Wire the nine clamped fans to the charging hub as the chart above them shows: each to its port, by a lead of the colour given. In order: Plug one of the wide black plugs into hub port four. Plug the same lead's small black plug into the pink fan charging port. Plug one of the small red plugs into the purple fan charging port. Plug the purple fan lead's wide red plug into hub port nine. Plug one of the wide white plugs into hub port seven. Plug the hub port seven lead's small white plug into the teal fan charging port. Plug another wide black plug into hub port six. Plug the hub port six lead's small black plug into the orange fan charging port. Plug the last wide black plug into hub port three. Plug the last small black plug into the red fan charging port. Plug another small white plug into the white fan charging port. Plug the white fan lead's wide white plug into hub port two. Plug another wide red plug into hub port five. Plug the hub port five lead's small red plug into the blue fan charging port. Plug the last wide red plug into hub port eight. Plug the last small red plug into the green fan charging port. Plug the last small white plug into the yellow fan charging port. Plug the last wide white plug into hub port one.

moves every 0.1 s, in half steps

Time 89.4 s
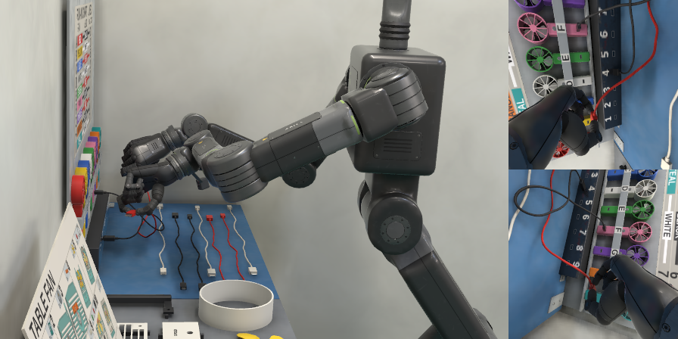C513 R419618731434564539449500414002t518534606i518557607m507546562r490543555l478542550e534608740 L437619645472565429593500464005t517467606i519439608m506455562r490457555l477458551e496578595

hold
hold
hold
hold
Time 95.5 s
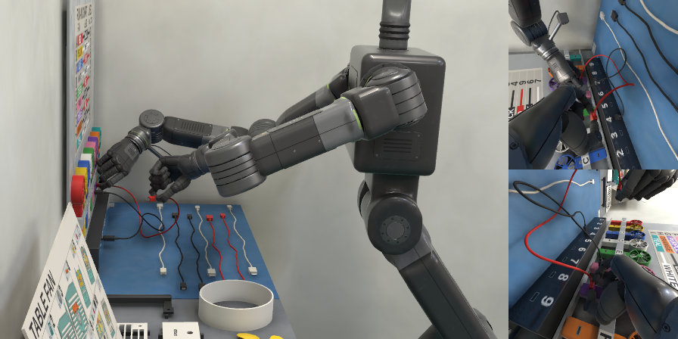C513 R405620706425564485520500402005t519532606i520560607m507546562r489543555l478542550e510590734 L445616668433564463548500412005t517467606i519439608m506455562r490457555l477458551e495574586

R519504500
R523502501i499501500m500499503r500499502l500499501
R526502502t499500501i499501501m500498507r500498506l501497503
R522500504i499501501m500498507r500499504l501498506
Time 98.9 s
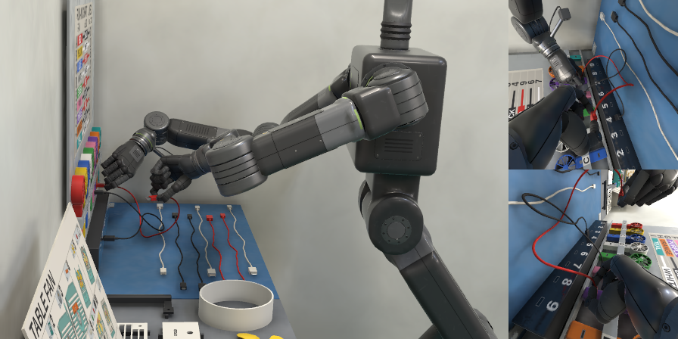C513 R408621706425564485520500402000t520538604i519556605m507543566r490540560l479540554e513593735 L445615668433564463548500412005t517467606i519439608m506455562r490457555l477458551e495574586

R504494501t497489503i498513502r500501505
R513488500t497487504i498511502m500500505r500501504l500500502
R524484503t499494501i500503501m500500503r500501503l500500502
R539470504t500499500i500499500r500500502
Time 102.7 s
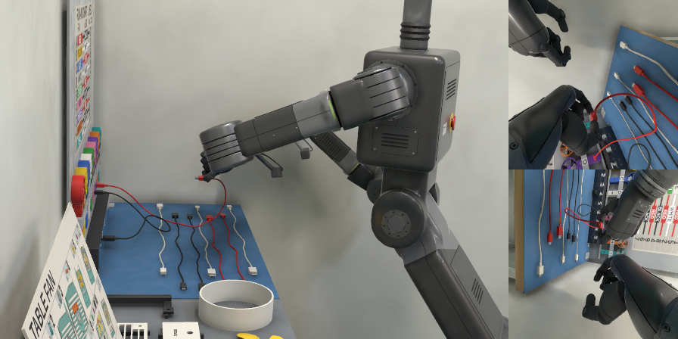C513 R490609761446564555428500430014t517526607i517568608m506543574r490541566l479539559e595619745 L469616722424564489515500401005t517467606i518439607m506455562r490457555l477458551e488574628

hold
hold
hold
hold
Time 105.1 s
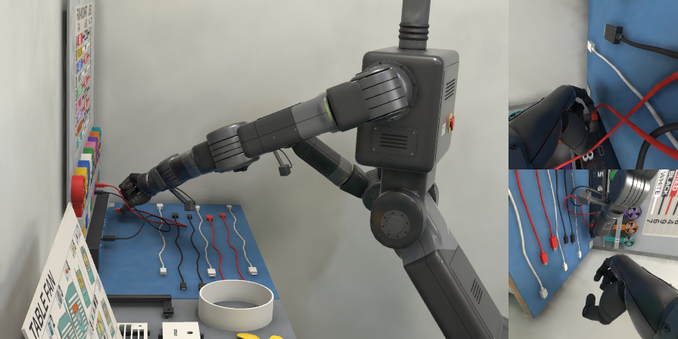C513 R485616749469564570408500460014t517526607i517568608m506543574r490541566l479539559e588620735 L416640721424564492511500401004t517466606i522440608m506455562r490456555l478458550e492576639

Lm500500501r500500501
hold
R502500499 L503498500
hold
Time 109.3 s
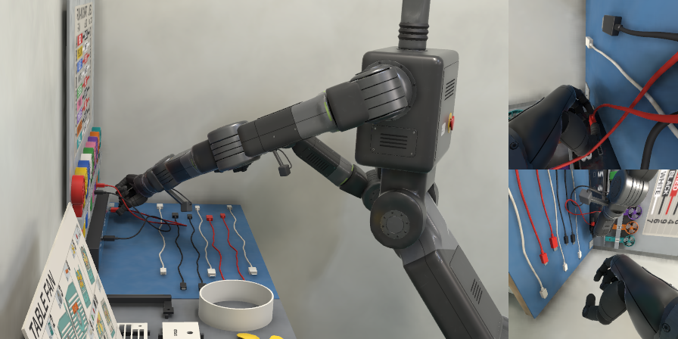C513 R485616749469564570408500460014t517526607i517568608m506543574r490541566l479539559e588620736 L415641720424565492510499401010t517471607i517435608m506456574r490459564l478461558e492576641

L518498501l501500501
L512498499r500501501
Lr500501501l500500501
L503498500
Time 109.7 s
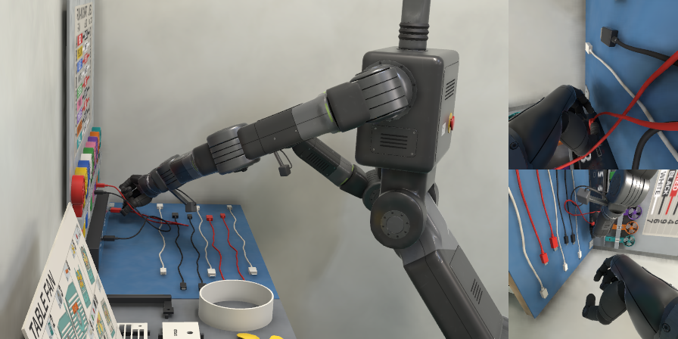C513 R485616749469564570408500460014t517526607i517568608m506543574r490541566l479539559e588620736 L417641721424565492510499400009t517470606i518436608m506456574r490460566l478461559e492577639

hold
hold
Lt500495500i500505500
hold
Li501505500
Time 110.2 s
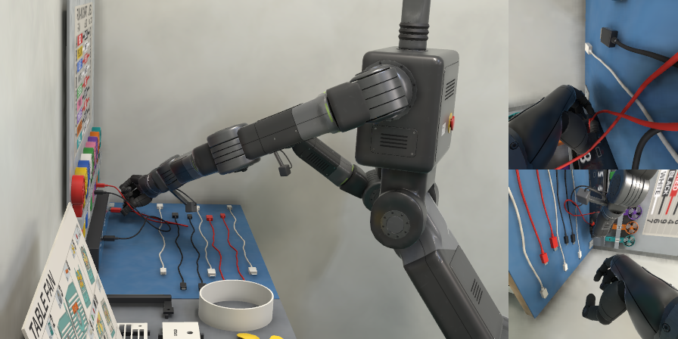C513 R485616749469564570408500460014t517526607i517568608m506543574r490541566l479539559e588620736 L417641721424565492510499400003t517466606i518440608m506456574r490460566l478461560e492577639

L502496499501500502500i500505500
Lt500499500
L502498499t500498500i500502500
Lt500497500
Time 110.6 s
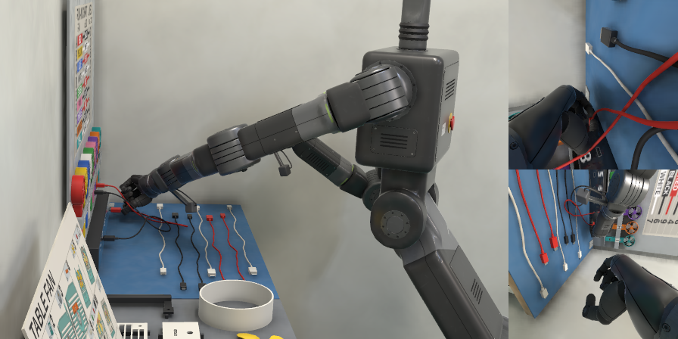C513 R485616749469564570408500460014t517526607i517568608m506543574r490541566l479539559e588620736 L417641721424564492510500400000t517464606i518443608m506456574r490460566l478461560e492577639

Lt500500499i500503499
Lt501497498i501506497m500500498r500500498l501500498
Lt500501500i500501500m500500501r500500501l501500500
Lt500499501i500498501m500500501r500500501
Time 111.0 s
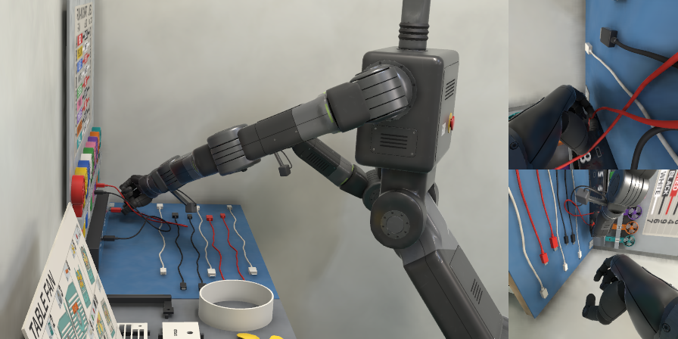C513 R485616749469564570408500460014t517526607i517568608m506543574r490541566l479539559e588620736 L417641721424564492510500400000t518463606i519446607m506456573r490460565l479461559e492577639

Li500497501
L499496498
L494496499
L490496497
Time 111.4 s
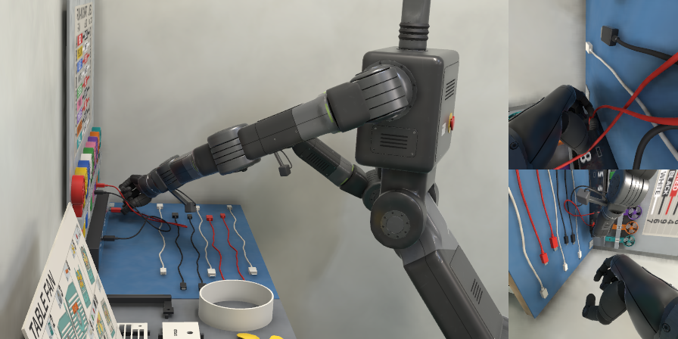C513 R485616749469564570408500460014t517526607i517568608m506543574r490541566l479539559e588620736 L417641721424564492510500400000t518462606i519443608m506456574r490460566l479461559e492577639

L489496496i500501500
L486496491500500500500
L482496489
L480494487t497500501
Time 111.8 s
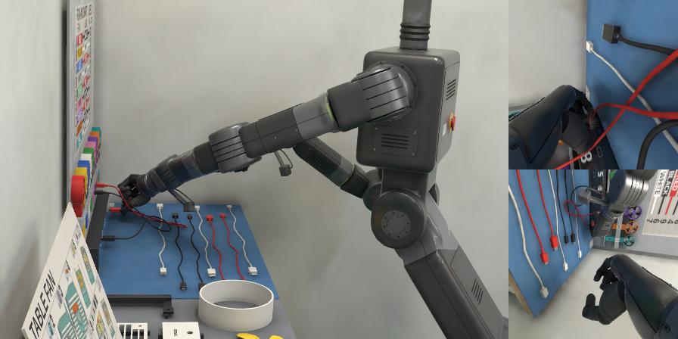C513 R486616749469564570408500460014t517526607i517568608m506543574r490541566l479539559e588620736 L416641721424565493509500400000t520462605i519444608m506456574r490460566l479461559e492576640

L479492489
L479496489i499500500
L479502489t497502501
L480506490t497499500i500503499m500500499r500500499l500500499
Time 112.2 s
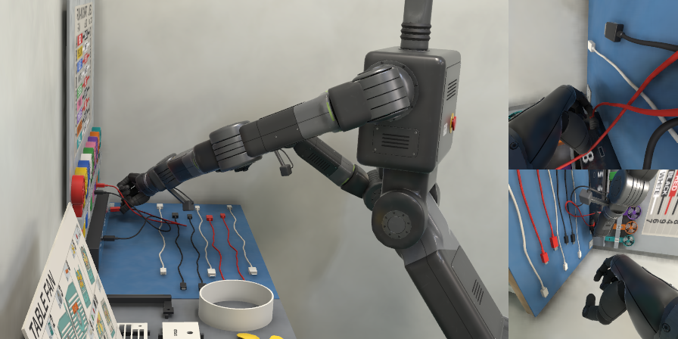C513 R486615749469564570408500460014t517526607i517568608m506543574r490541566l479539559e588620736 L415640721424564493509500400000t520462605i519444607m506456574r490460566l479461559e492576641

L482504489t498497499i501505498m500500497r500500497l500500497
L489500488t499494498i501507497
L489496488m500500497r500500497l500500497
Lm500500497r500500497
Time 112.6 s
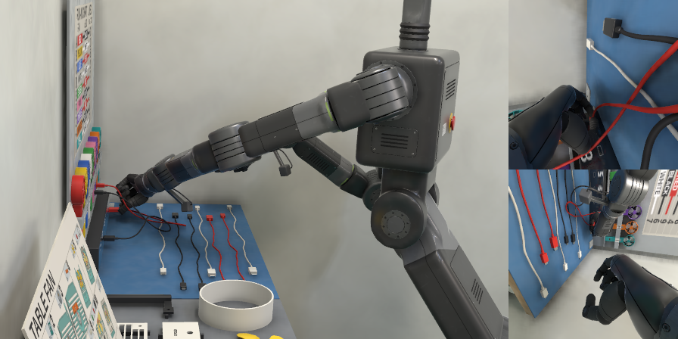C513 R486616749469564570408500460014t517526607i517568608m506543574r490541566l479539559e588620736 L415640721424565493509500400000t520462605i519445607m507456571r490460562l479460556e492576641

Lt499495498i501505498m500500497r500500497l501499498
Lm500500497r500500497l501499498
Lt499496498l500500498
Re500496513 L491498492t498499500i500501499m499500500r499500500l500501500
L496500491t498505501i499494500m500501503r500499503l501501504
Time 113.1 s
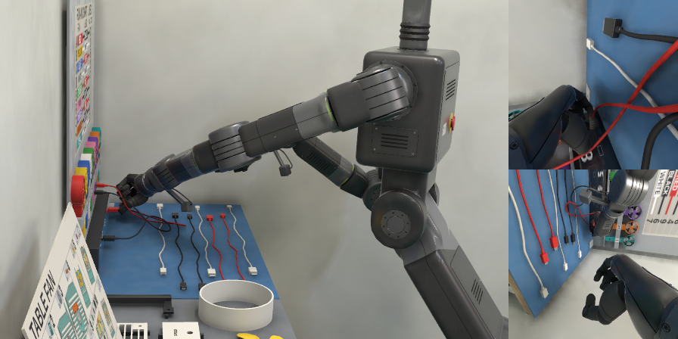C513 R486616749469564570408500460014t517526607i517568608m506543574r490541566l479539559e588620736 L415640721424565493509500400000t520462605i519445607m506456567r490460559l479460554e492576641

L498500491t498509502i499490501m500500505r500500504l500501504
Re500498510 L502498493t498510503i499490502m500500505r500501503
L509494496t498509503i499492502m500500502r500501503l500500502
L519490498t499504501i499497501m500500502e492494483
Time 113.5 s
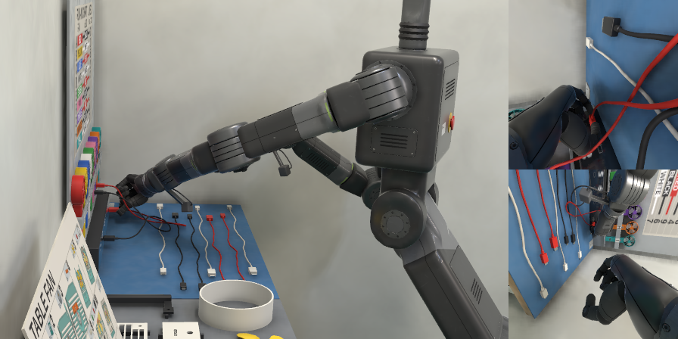C513 R485616749469564570408500460014t517526607i517568608m506543574r490541566l479539559e588619738 L415640720424564492510500400011t518472607i518434608m506457573r490461564l479461558e492576639

L530478503t500501500l500500502
L538464504t500499499i500501499r500499501
L547452499500498500500
L555440493500494500500
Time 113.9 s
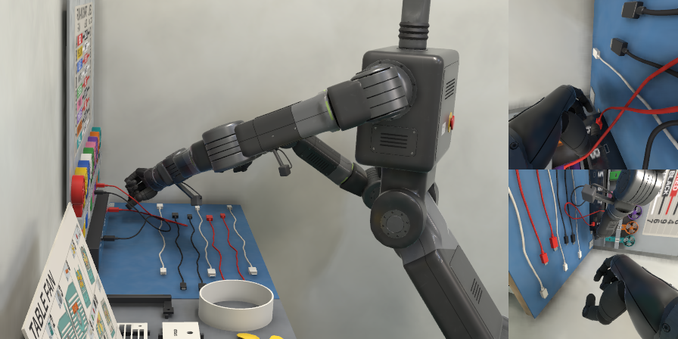C513 R485616749469564570408500460014t517526607i517568608m506543574r490541566l479539559e588619738 L421636720424564493510500400012t517472607i517434608m506457574r490460566l479461560e489574633

L562432486500490500500i500501500
L568428481500488500500
L570426479500488500500e485476464
L565430480499488498500
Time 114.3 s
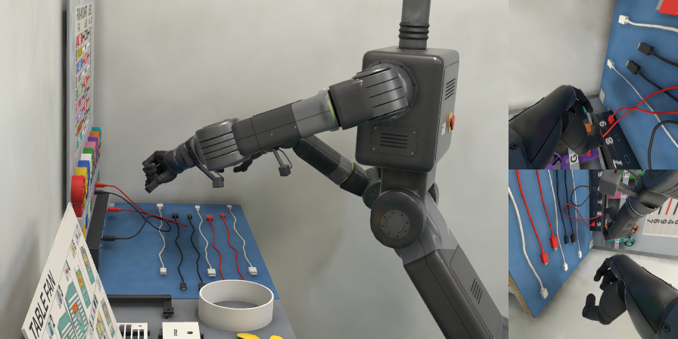C513 R485616749469564570408500460014t517526607i517568608m506543574r490541566l479539559e588619738 L434621717424564488517501401011t517472606i517435608m506457574r490460566l478461560e487571624

L553444484499490498500
L537462489
L521480494500496500500
L508490497
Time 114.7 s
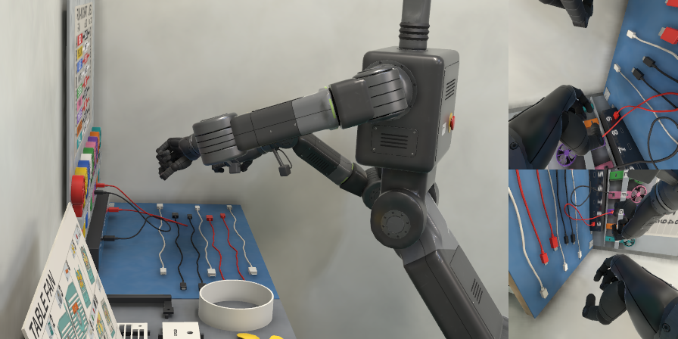C513 R485616749469564570408500460014t517526607i517568608m506543574r490541566l479539559e588619738 L442613715425565484521500402011t517472606i517435608m506457574r490460566l478461560e485568621

hold
hold
hold
Le510524500
Le522552499
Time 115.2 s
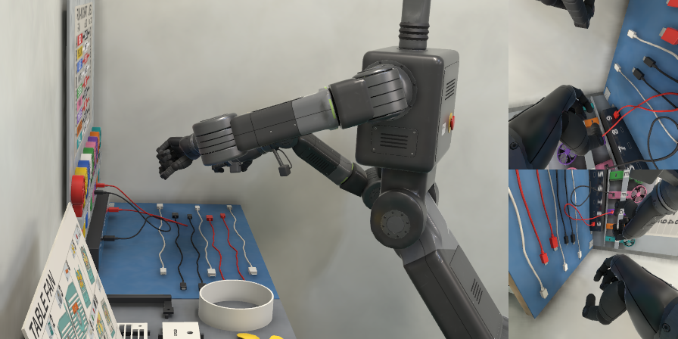C513 R485616749469564570408500460014t517526607i517568608m506543574r490541566l479539559e588619738 L442613715425565484522500402011t517472606i517435608m506457574r490460566l478461560e486569621

Le532570499
L502498499e535572503
Le539570508
Le543568513
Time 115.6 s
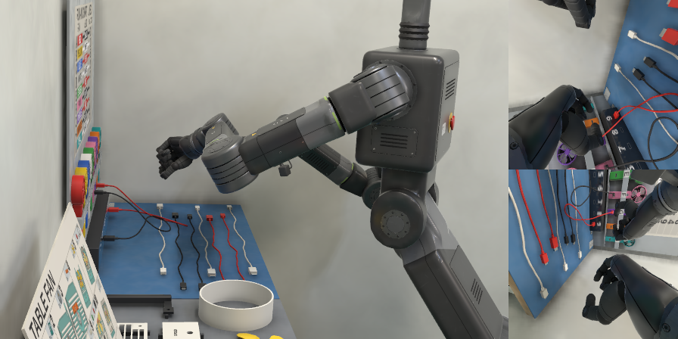C513 R485616749469564570408500460014t517526607i517568608m506543574r490541566l479539559e588619738 L442613715426565484522500402011t517472606i517435608m506457574r490460566l478461560e492583622

Le545564516
Le550562522
L503498500e552560526
Le556556530
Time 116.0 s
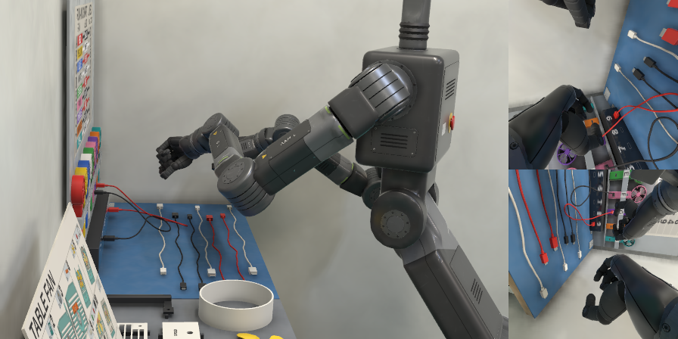C513 R485616749469564570408500460014t517526607i517568608m506543574r490541566l479539559e588619738 L442613715426565484522500402011t517472606i517435608m506457574r490460566l478461560e502595625

L502498499e548544526
Le529524518
hold
hold
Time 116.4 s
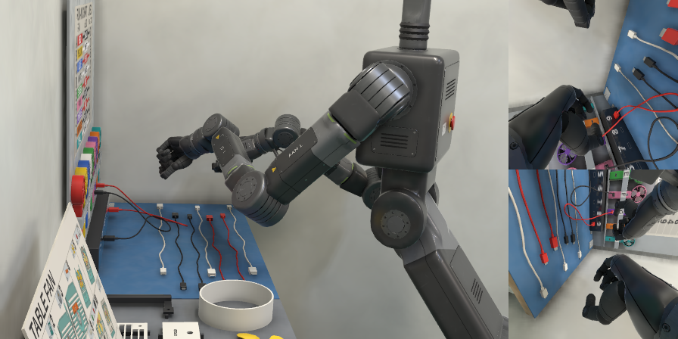C513 R486616749469564570408500460014t517526607i517568608m506543574r490541566l479539559e588619738 L442613715426565483522500402011t517472606i517435608m506457574r490460566l478461560e508601629

hold
R479500499500502500500e478492511 L507502467498484501500
R456502498500504500500e457484523 L510504434498468501500
R442504499500504500500e443478528 L513508412498458501500
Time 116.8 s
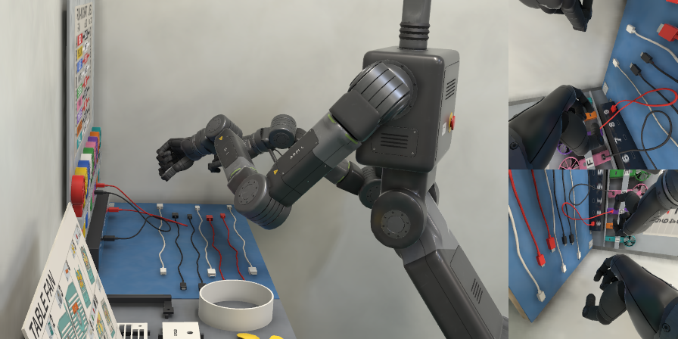C513 R483616749470564570408500461014t517526607i517568608m506543574r490541566l479539559e584618740 L443613711427564478528500404011t517472606i517435608m506457574r490460566l478461560e510603627

R442504499500504500500e445478527 L512506410501456502500
R444504500500506500500e445474527 L514506409500456500500e517518469
R444504500500506500500e444472525 L514506409500456500500e514512472
R442504499500506500500e446468521 L514506409498456501500
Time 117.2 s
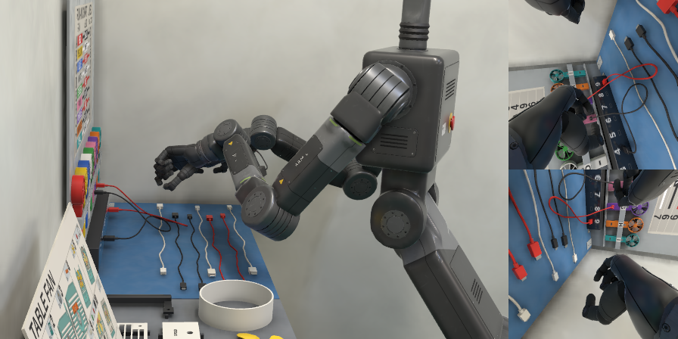C513 R470617749474564572406500465014t517526607i517568608m506543574r490541566l479539559e573613745 L446615691437564457556500417011t517472606i517435608m506457574r490460566l478461560e514606622

R442504499500504500500e446468518 L513506412498456501500
R443502498500504500500e447466516 L515506411498456501500
R444504500498504501500e447466513 L515506411500456500500
R442504499498506501500e449468499 L514506409500456500500
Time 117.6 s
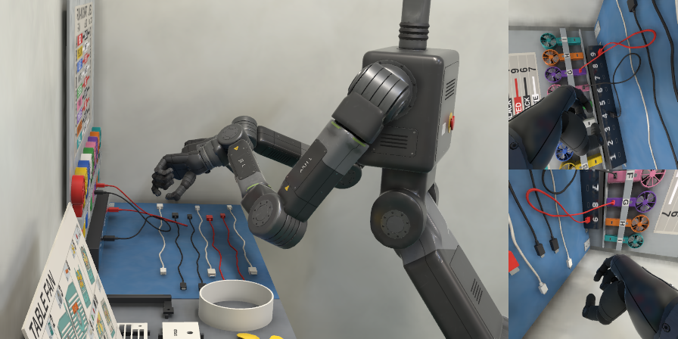C513 R460619749476564573405501468014t517526607i517568608m506543574r490541566l479539559e563607748 L449617675449564443575500434011t517472606i517435608m506457574r490460566l478461560e518609617

R442504499 L514504409500456500500
R443502498501504502500 L513506412497456500500
R444502500501506502500 L515506411497456500500
R447506500501506502500 L513506412500456500500
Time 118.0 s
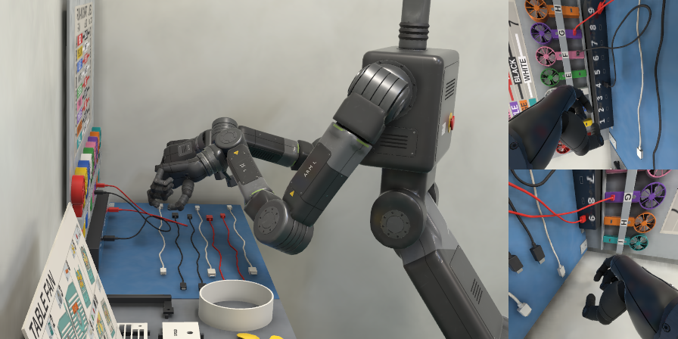C513 R447620749479564574404501472014t517526607i517568608m506543574r490541566l479539559e553601744 L452619655471564429592500462011t517472606i517435608m506457574r490460566l478461560e521611614

R453510501500506500500 L513504412500458500500e517510487
R467522503500508500500 L513504412498458501500e531518501
R478530504498510501500 L514508416498458501500e540522512
R490542507498512501500 L513520425498458501500e534516512
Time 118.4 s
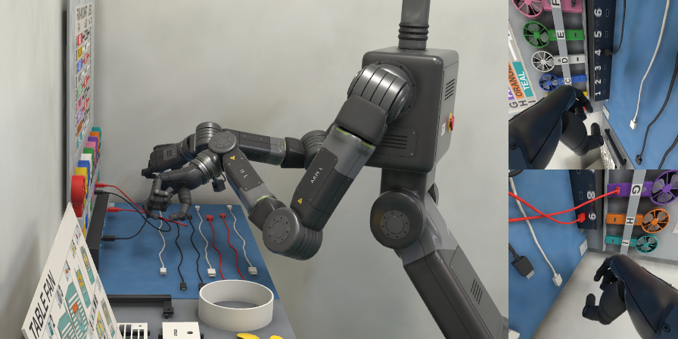C513 R440624749484564575402501478014t517526607i517568608m506543574r490541566l479539559e546597739 L455620638491564424599500489011t517472606i517435608m506457574r490460566l478461560e526614613

R496546508500514503500e487490487 L511536439499460498500
R502548509501514502500e486486495 L508558458499466498500
R502544509500514500500e483484498 L505572476500472500500
R500534507500510500500e485484497 L503566488498480501500
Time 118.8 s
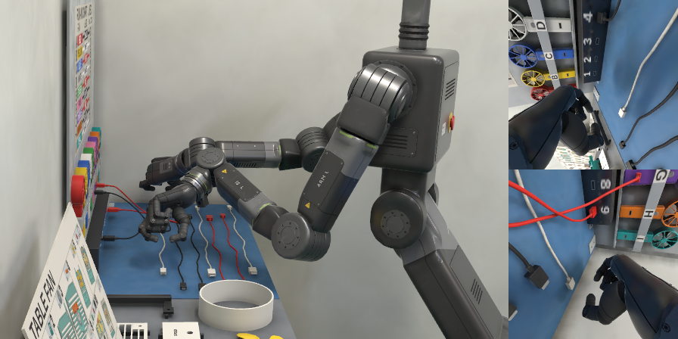C513 R439633751490564576401500487014t517526607i517568608m506543574r490541566l479539559e543594737 L457630629510564424599500513011t517472606i517435608m506457574r490460566l478461560e530616614

R502524506500508500500e489490496 L504546495498486501500
R502510503e493492498 L503522498
hold
L503498500
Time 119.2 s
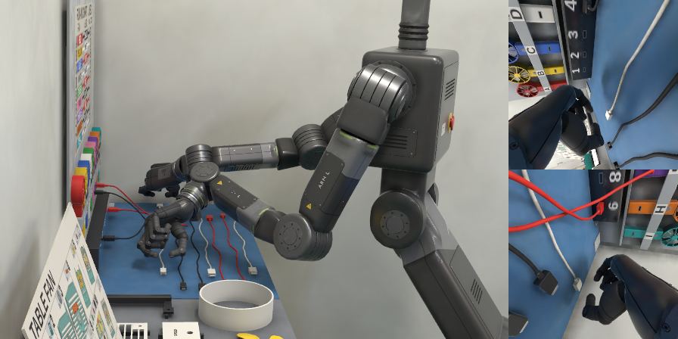C513 R439637752493564576400500491014t517526607i517568608m506543574r490541566l479539559e542593737 L458637628515564424598500519011t517472606i517435608m506457574r490460566l478461560e531616616

L503498500
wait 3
L501496502
hold
hold
R502498503
hold
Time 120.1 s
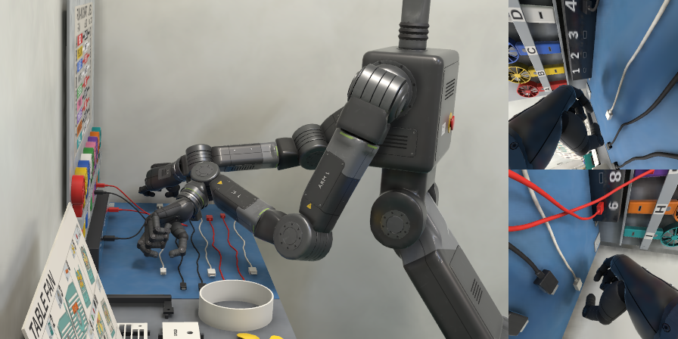C513 R439637752493564576400500491014t517526607i517568608m506543574r490541566l479539559e542593737 L458637628515564424598500519011t517472606i517435608m506457574r490460566l478461560e531616616

hold
R502516499498496501500e502500506 L503516500503502500500
R504534499498492501500e503500510 L502534499503506500500
R504538502500492500500e503500508 L503540498
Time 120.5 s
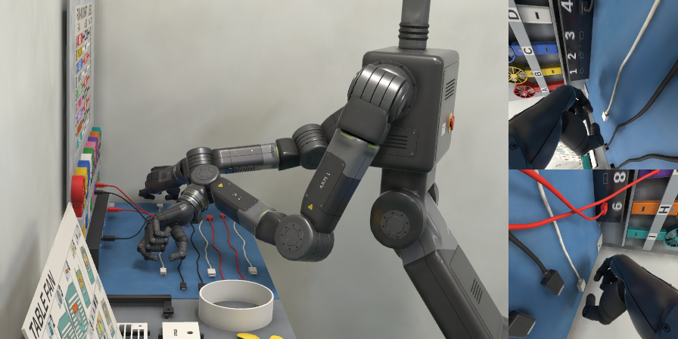C513 R439640752491564576401500488014t517526607i517568608m506543574r490541566l479539559e542593738 L458640628514564425598500518011t517472606i517435608m506457574r490460566l478461560e532617615

R503528500500494500500 L502530499500504500500
R502520499 L503522500
R502516499e496496498 L501516502
R502512499e494492502 L501512502
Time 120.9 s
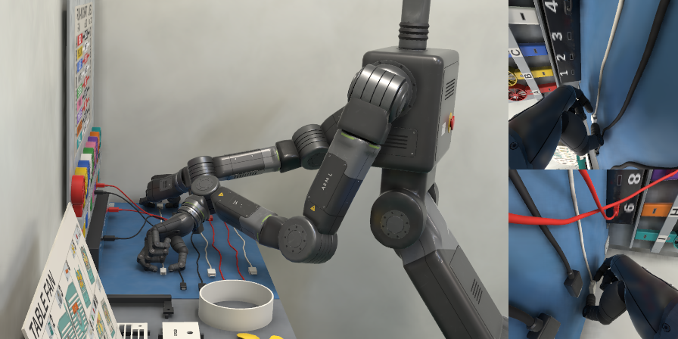C513 R439645752489564576401500486014t516526607i517568608m506543574r490541566l479539559e542593738 L458645628512564424599500516011t517472606i517435607m506457574r490460566l478461560e534617615

R503510500e494492502 L503510500
Rt501501500e497498500
Rt502500500
R500510500 Li500500501
